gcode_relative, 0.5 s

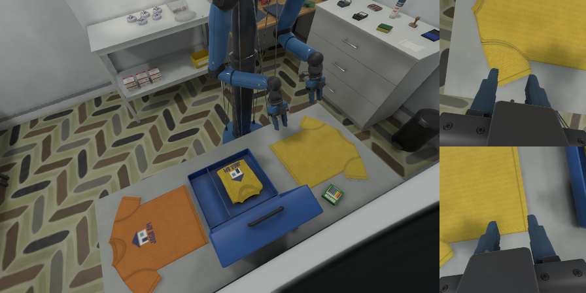R 405 -96 971, 53 -3 -85, -6 -100 1, 42. L 356 189 969, 43 -3 -90, -6 -100 0, 41. Base. Camera 874 -653 1823, -51 21 -83, 48 87 -8

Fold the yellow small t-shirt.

T1 G91 G1 X-0.5 Y0.1 Z-19.5
T2 G91 G1 X0.1 Y0.0 Z-18.7
